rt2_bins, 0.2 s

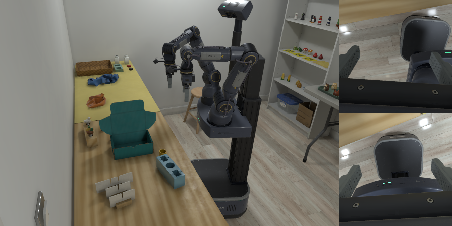R 378 3 259, 0 0 -100, 0 -100 0, 110. L 304 325 320, 0 0 -100, 0 -100 0, 110. Base. Camera 441 1642 917, -4 -88 -47, -100 4 1

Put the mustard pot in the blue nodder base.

0 128 128 128 128 128 128 0 128 129 128 128 128 128 0 133 133 138
